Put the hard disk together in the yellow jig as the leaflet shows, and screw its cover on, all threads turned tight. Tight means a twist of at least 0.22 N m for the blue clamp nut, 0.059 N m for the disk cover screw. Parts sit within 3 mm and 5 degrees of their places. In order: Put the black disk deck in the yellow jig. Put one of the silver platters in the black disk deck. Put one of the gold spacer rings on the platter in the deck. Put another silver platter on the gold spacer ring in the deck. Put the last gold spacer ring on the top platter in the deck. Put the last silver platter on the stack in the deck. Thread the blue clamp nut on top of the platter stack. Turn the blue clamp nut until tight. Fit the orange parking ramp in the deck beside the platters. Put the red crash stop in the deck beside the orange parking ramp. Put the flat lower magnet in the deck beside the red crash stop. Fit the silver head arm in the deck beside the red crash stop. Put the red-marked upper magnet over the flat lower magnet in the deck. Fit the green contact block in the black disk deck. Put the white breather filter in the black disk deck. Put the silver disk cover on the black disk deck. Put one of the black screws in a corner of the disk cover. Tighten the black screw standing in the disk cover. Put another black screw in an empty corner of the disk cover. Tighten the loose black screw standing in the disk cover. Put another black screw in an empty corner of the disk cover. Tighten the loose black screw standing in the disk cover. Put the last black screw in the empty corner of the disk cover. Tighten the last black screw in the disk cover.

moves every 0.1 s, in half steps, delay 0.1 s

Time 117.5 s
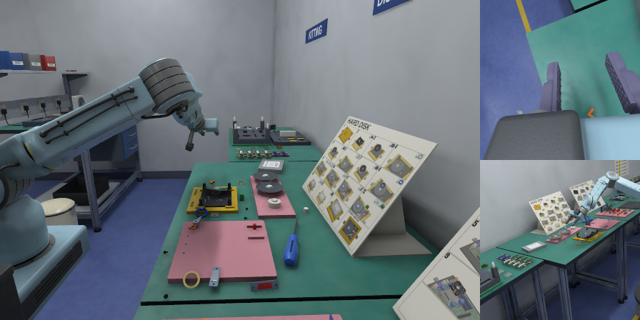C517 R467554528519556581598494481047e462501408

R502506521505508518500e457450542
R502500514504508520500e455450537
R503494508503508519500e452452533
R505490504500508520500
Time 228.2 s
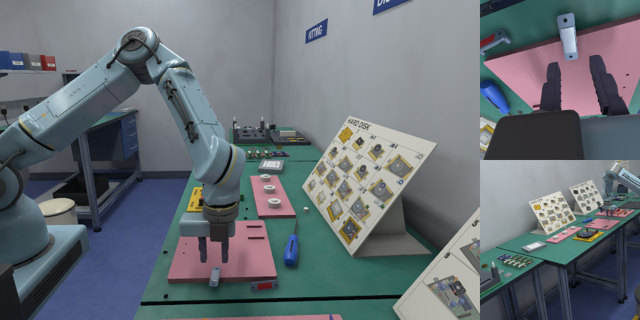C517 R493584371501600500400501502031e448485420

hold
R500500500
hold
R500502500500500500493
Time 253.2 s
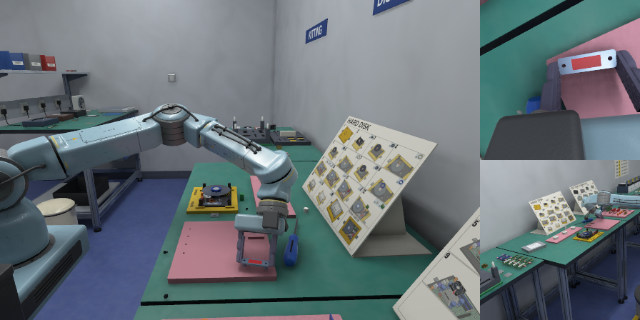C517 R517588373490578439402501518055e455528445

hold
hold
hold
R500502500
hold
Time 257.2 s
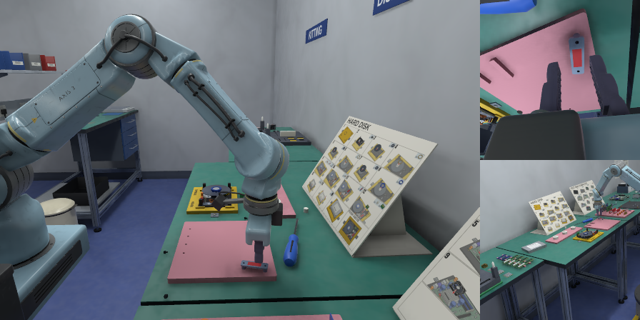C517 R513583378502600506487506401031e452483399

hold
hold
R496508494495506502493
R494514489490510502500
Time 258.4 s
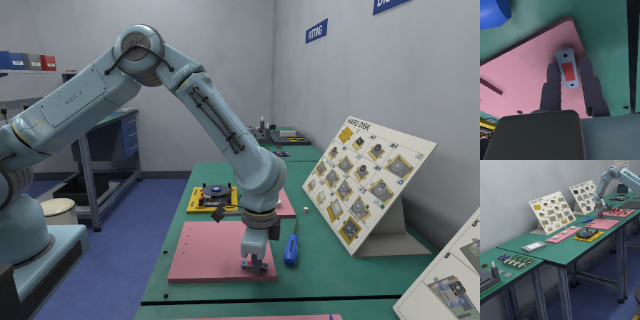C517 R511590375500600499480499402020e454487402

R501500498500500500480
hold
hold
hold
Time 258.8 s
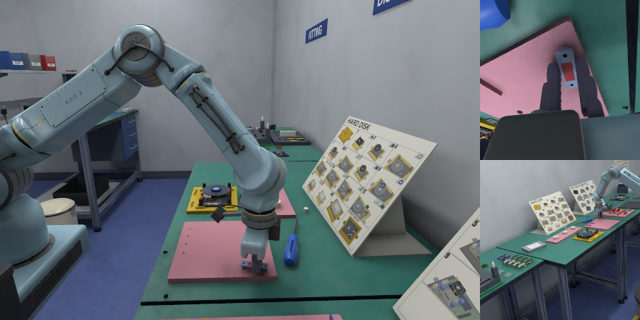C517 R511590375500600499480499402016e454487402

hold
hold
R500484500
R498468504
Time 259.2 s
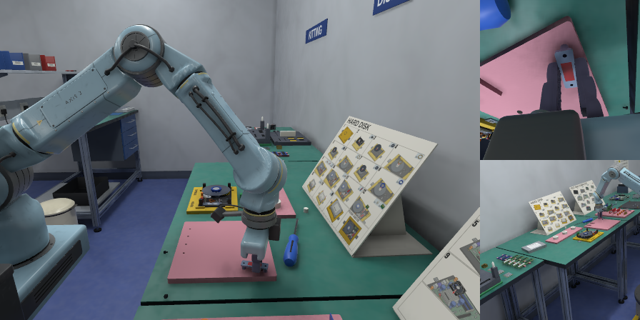C517 R511590375500600499480499402016e454487402

R493460515
R489464530500498500500
R480464555500494500500
R470466576499492502500
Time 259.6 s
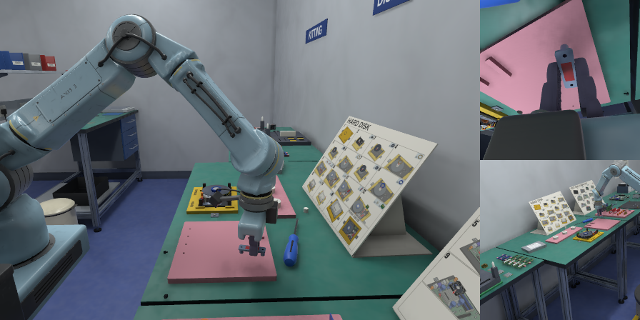C517 R510582380500600499481500402016e450482404

R464470596497492501500
R459476602500492500500
R457480606500490500500
R459484607499490502500
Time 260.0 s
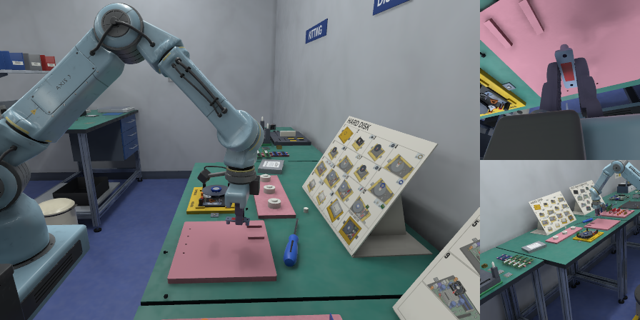C517 R501575400501600499487499401016e440475414

R458494608499490502500
R459506607500490500500
R459514607500488500500
R459520607500488500500
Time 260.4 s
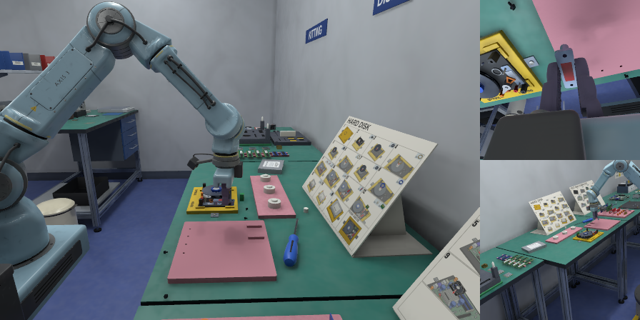C517 R492575424500600499495499400016e430471425

R459522602500490500500
R461524597500492500500
R470522576500494500500
R478520554502496501500
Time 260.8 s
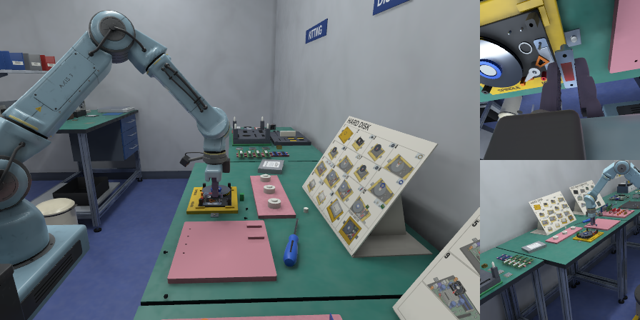C517 R484580445501600498502498400016e424473436

R490512528502498501500
hold
R500500500
hold
hold
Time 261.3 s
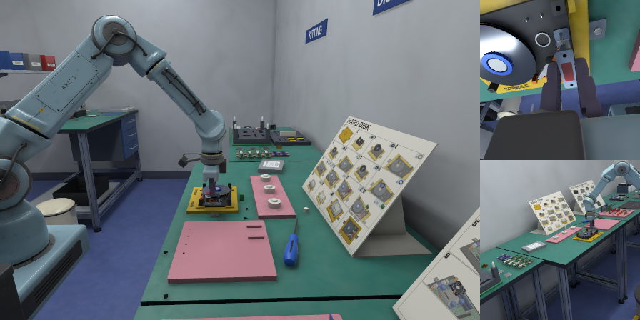C517 R482582451500600499503499400016e423475440

R502502501
R504506502500498500500
R505508502503498499500
R504508502
R502508501
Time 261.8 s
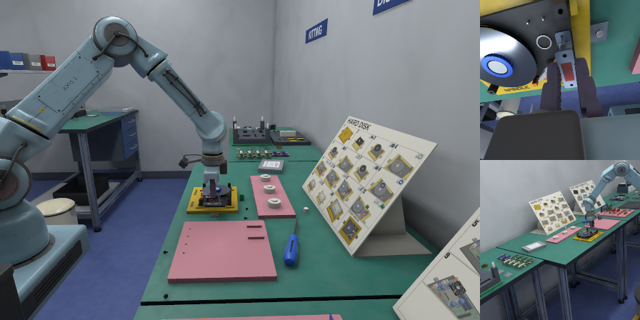C517 R482583451500600500504500400016e424476440

R500510500
R500510500
R500510500
R500510500
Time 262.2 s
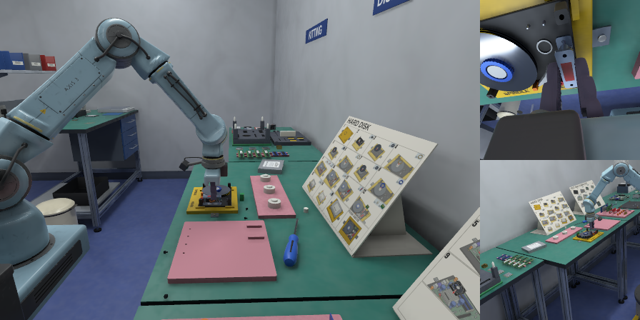C517 R482585451501600500504500400016e425477440

R500510500
R500510500
R500508500
R500504500
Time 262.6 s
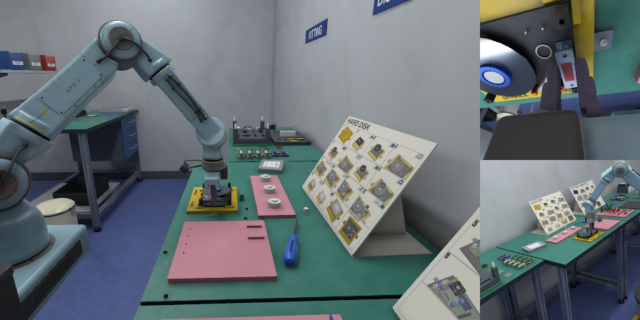C517 R482588451501600500504500400016e426478441

hold
hold
R499502502500500500510
R499500502500500500505
hold
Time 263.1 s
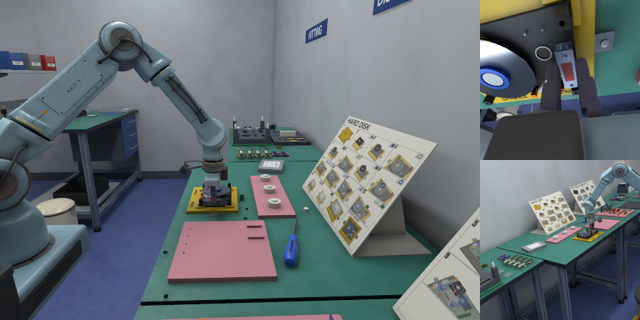C517 R482588451500600500504500400019e426478441

hold
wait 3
R502490501
R503480503500500500507
R512472508500502509500
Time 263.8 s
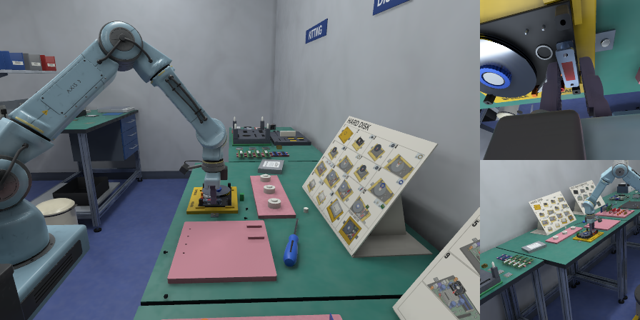C517 R483587451501600500504500400021e426478441

R526472516503504519500
R540476524504506530500
R547478532504508539500e579554476
R548484530504508541500e590564466
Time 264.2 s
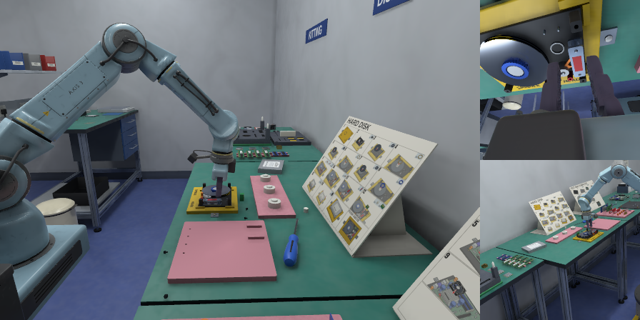C517 R487581455488599502501502400028e430481440

R546492525503508538500e587576473
R543500526501508538500
R541504525502508536500
R533508519503506528500
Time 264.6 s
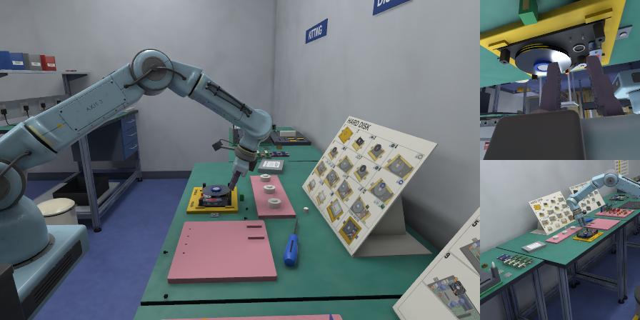C517 R497579461460591504494502400028e448497435

R528512515501504522500
R527514514500504520500
R526516516503504519500
R519514511502502514500
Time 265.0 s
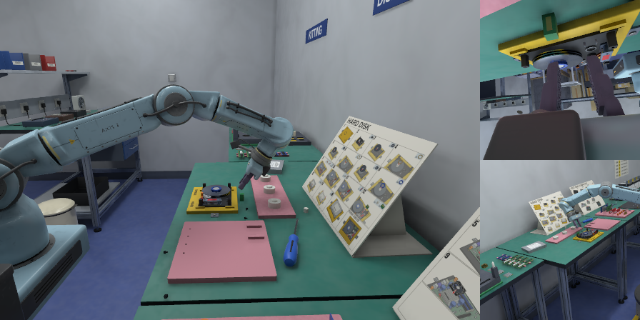C517 R504581465444583506490500400028e459517433

R512514508500502509500
R509512504499500506500
R509512504500498504500
R508514506501502503500
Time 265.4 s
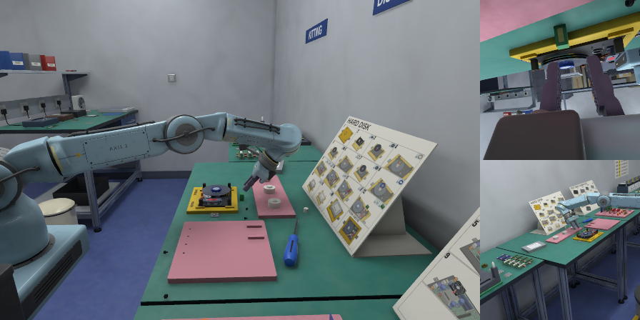C517 R506583467438578507489500401028e464535431

R505510504502504501500e509568489
Re503548493
hold
hold
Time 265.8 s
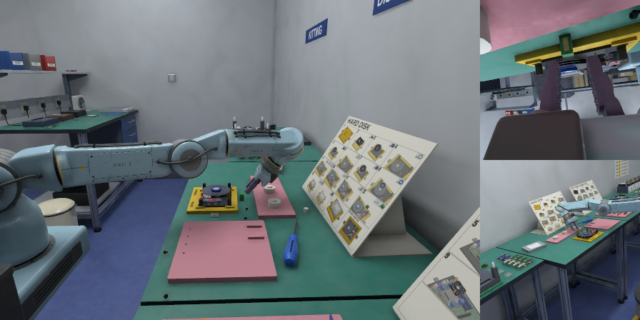C517 R508586468437577508488500401028e466548429

R500500500500500500500
hold
R498502499500500500493
R497506501499500502500
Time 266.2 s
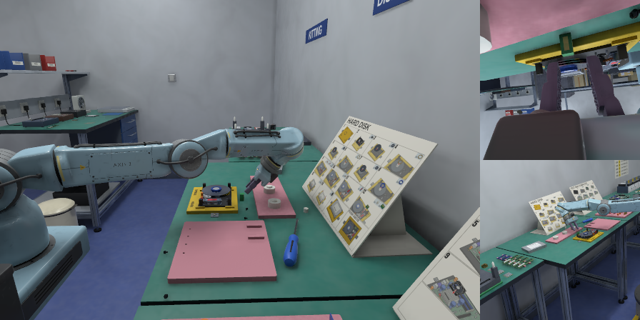C517 R508586468437577508488500401028e466548429

R496508498e499506502
R496506498
Re497506507
R500502500500500500500e497506507
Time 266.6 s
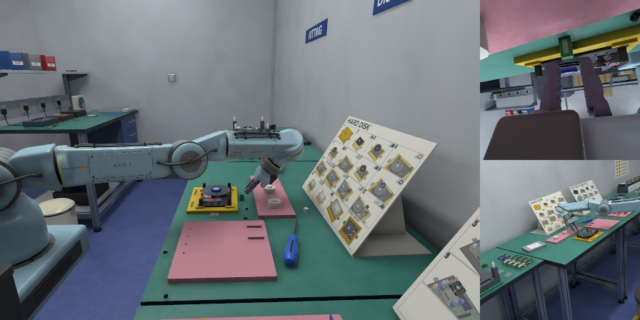C517 R507587468436577507488500401021e466549429

Re499506506
hold
hold
hold
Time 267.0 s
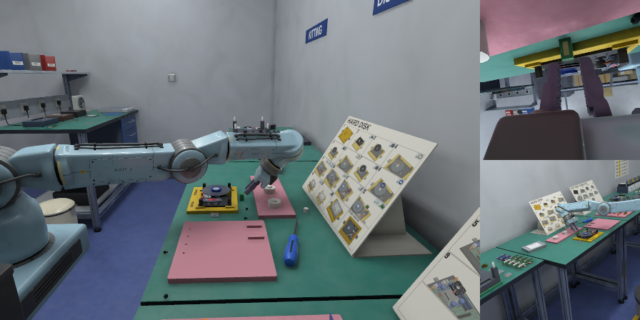C517 R507587468436577507488500401021e465550430

hold
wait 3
Re502486496
Re503476497
hold
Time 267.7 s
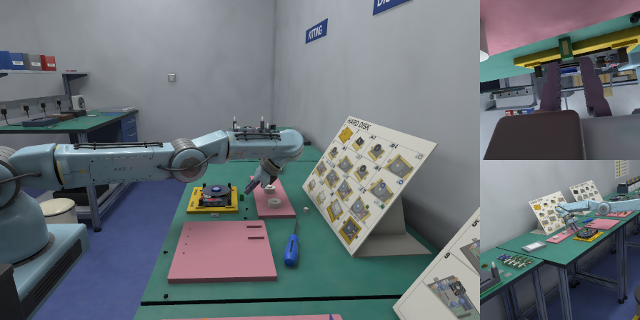C517 R507587468436577507488499401021e466549430

R500500500500500500503e501474498
R499500497497498497500e502448490
R497498501498500490500e501408483
R495496506499502487500
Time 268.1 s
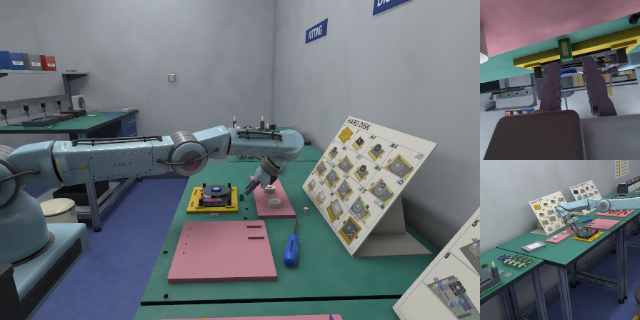C517 R507587467437577506488499401024e466542429

R498496505499504488500
R501500503499502493500
R502500501
R500500500
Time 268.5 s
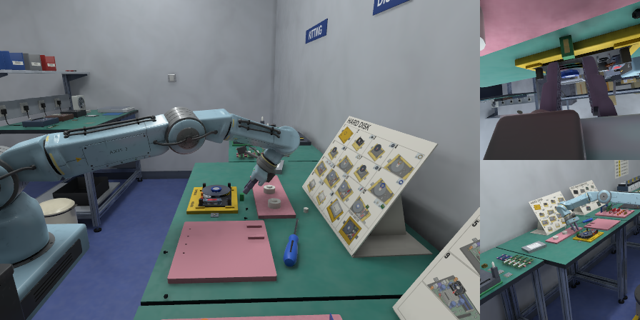C517 R507587468443582507487499401024e466528426

hold
R500500500500500500497
R496512500501498498500
R490526498501494498500
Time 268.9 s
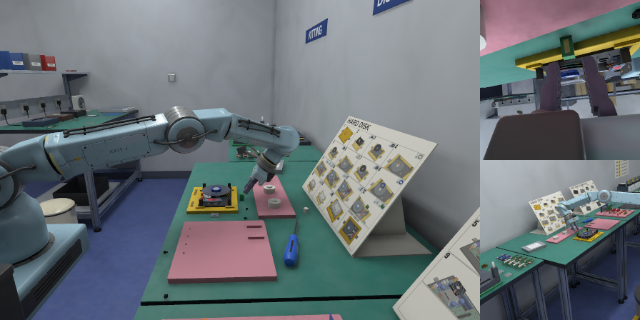C517 R507587468443582507487499401024e466528426

R487526499
R488522501500498500496
R492512499
R497504497
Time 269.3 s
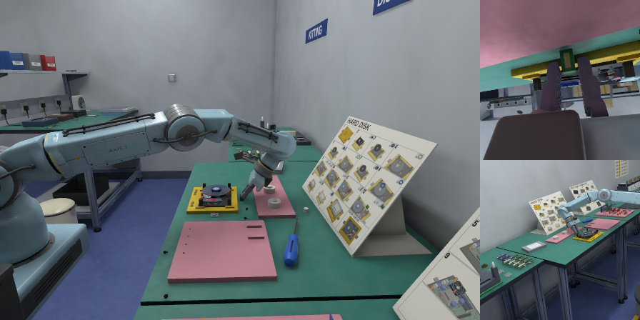C517 R504592468444582506489500401017e465527426

hold
R501500498
R501500498500500500483
hold
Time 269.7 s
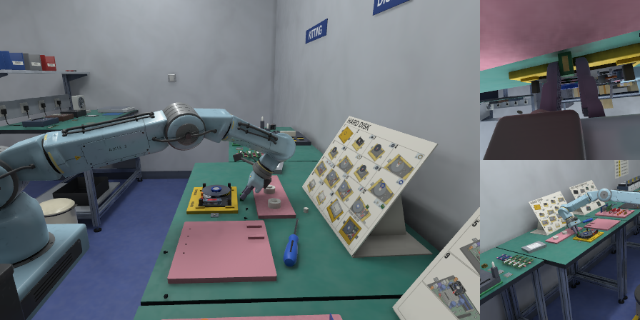C517 R504593468444582506489500401017e465526425

hold
hold
hold
hold
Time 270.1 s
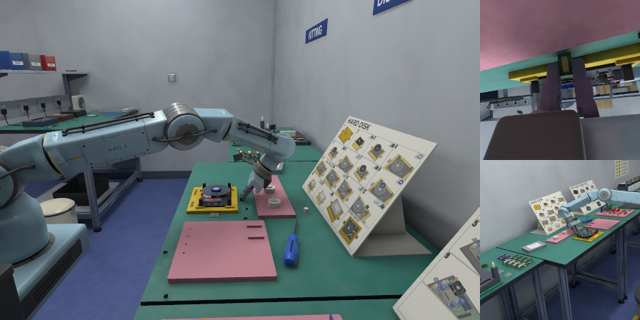C517 R504593467444582506489500401013e465526425

R500486500
R499472502
R500464504496500498500
R499466506492502494500
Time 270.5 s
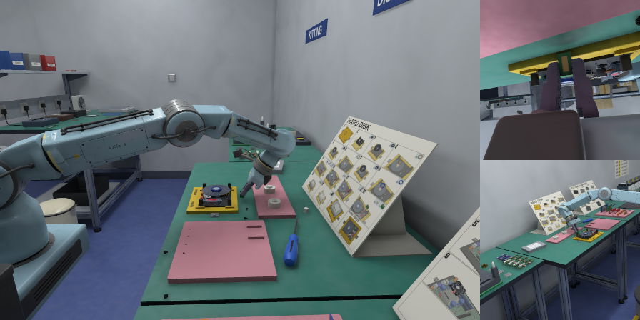C517 R504589468444582506489499401013e465524425

R501470507486508483500
R502474505477514472500
R505486502469518462500
R508498501463522455500
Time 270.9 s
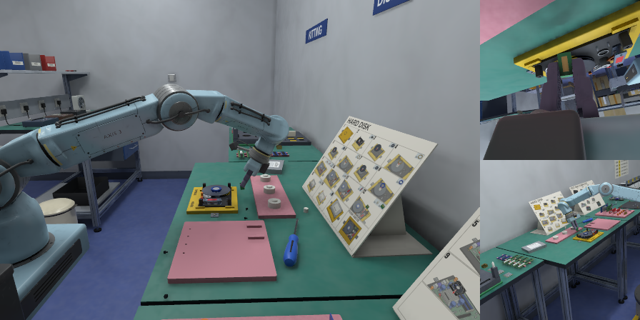C517 R505583469457590498481489403013e461514428

R508500501463524451500
R508500501466524448500e450446539
R507500499470524445500
R508500497472524446500
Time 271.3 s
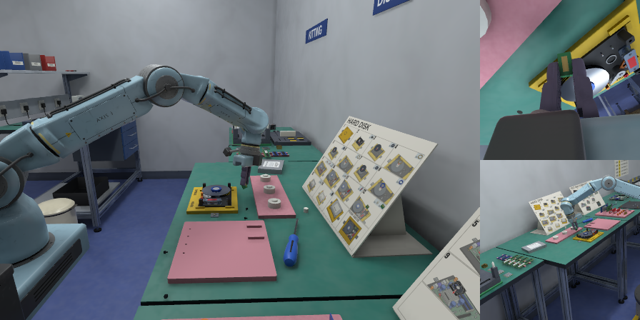C517 R506582469491597478457477413013e451501436

R508500501474524445500
R508502501478524442500
R506504501481522444500
R506508501483518449500
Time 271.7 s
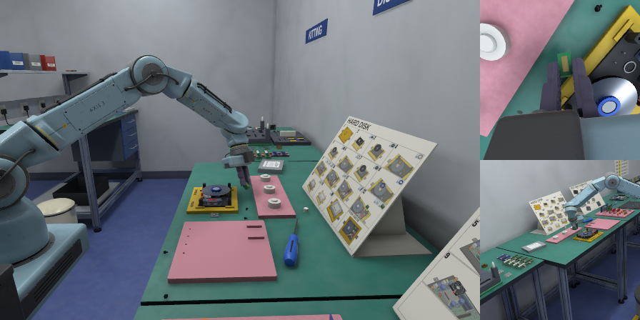C517 R508582469526588461434486426013e438496447

R505520502489514462500
R502532505493510473500
R500538504
R499538506
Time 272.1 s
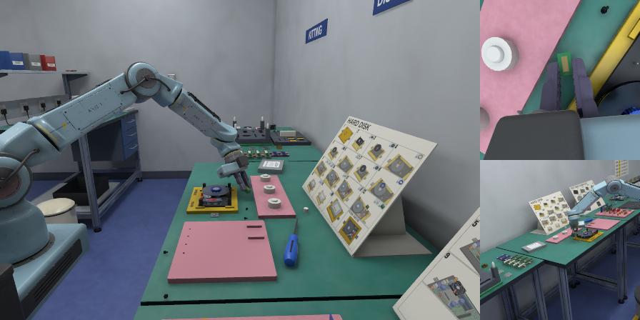C517 R509587470543576452426500433013e430501459

R501522503
R499510502500500500500
hold
hold
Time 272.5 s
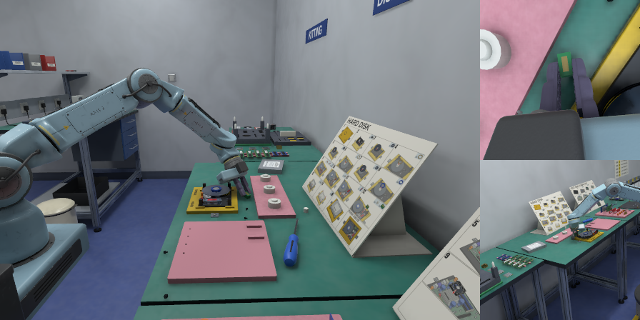C517 R509591470544576452426500433013e430505461

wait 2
R500502500
R500504500
R500506500
hold
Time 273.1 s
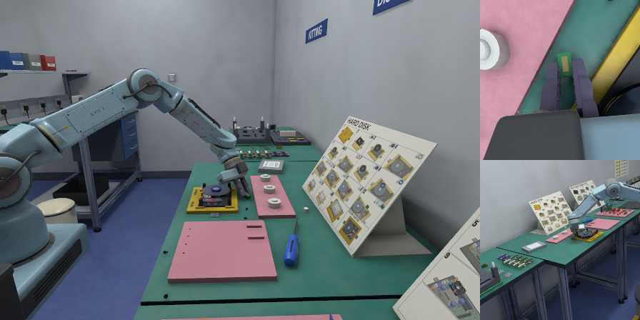C517 R509592470544576452426500433013e430505461

hold
hold
R502500501500500500510
R502500501500500500506
hold
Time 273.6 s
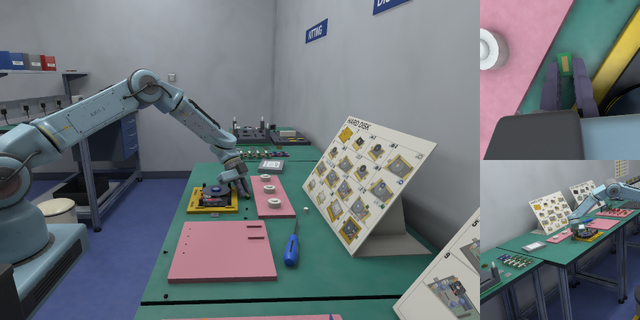C517 R509592470544576452426500433016e430505461

hold
hold
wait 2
R498490504
R495480506
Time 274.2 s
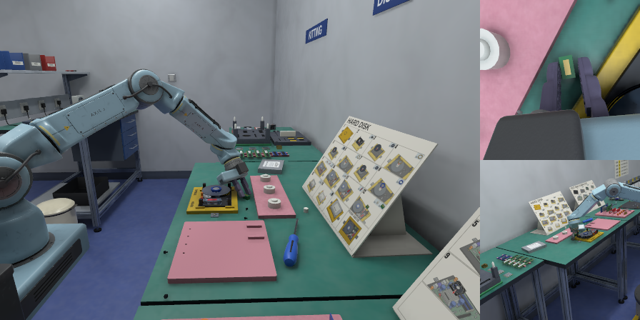C517 R509592470544576452426500433019e430505461

R494474508
R496474505
R497470501498496504500
R500468500500490509509
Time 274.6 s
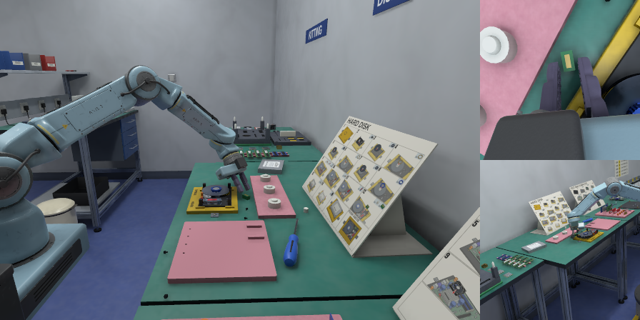C517 R508588472544576452426500433019e428502461

R500472500502480521500e516466463
R500480500501470531500e528468453
R500488500503460537500e534472449
R498496504506454540500e537478446
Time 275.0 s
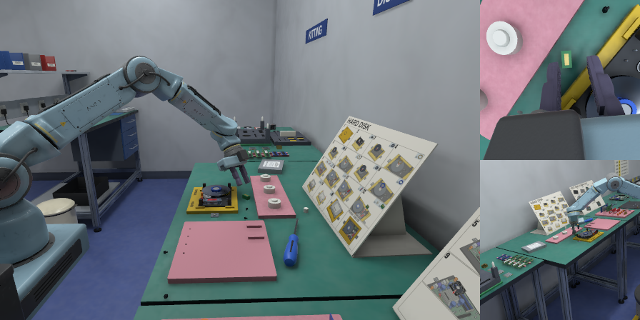C517 R508581471538582458437490423028e431496454

R497500503508450541500
R497500503509448539500
R497502503510446535500
R498502504513444534500
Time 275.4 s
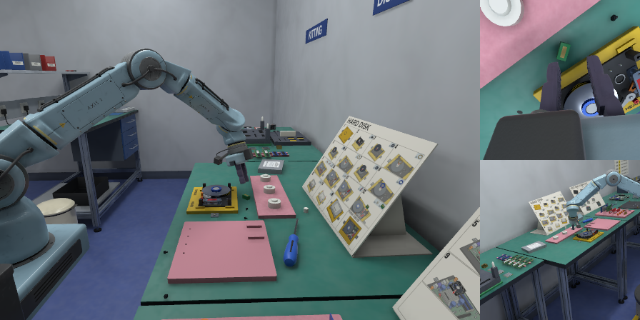C517 R507581472525593473473480406028e439492443

R498500504517444532500
R498502504518444528500
R498510504518452523500
R497518501514462517500
